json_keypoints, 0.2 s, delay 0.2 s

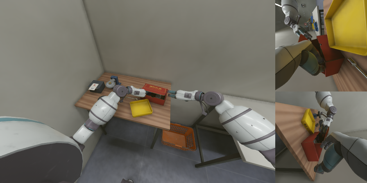R 708 -70 133, 66 29 -69, -25 95 16, 83, tips 21 5 153, 30 107 154, 6 110 154. L 701 196 97, 88 -3 -47, 2 100 -2, 6, tips 21 -40 153, 29 -58 153, 6 -73 153. Base. Head 22 46. Camera 137 29 681, 65 26 -72, 37 -93 0
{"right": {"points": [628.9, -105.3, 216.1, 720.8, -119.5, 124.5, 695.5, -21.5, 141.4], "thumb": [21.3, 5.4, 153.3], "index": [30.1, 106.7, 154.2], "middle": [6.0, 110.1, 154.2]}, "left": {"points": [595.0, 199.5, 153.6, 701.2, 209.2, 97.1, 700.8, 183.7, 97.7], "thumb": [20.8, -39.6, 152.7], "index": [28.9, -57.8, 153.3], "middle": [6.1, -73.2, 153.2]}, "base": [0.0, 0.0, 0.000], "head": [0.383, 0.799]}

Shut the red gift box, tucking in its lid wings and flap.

{"right": {"points": [735.8, -72.4, 250.0, 811.7, -76.9, 137.2, 765.6, 36.6, 174.3], "thumb": [21.3, -7.3, 153.3], "index": [30.1, 119.6, 154.3], "middle": [6.0, 122.8, 154.2]}, "left": {"points": [596.3, 200.6, 152.7, 702.1, 207.3, 95.6, 701.8, 187.3, 96.1], "thumb": [23.7, -48.7, 150.6], "index": [28.7, -50.3, 150.4], "middle": [6.1, -73.1, 153.2]}, "base": [0.1, -0.2, 0.000]}
